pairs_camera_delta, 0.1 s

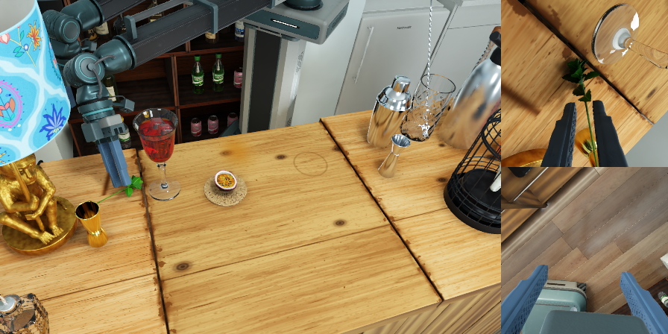R -465 -165 1085, -7 69 72, -89 -37 27, 80. L -281 29 842, 25 95 20, 87 -13 -48, 17. Camera 1688, 7 -70 -72

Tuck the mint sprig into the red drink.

R: position x=+0 y=+0 z=+0 rotation rx=+0.0 ry=+0.0 rz=+0.0 | L: position x=+4 y=+5 z=+0 rotation rx=+0.1 ry=-4.0 rz=+0.4
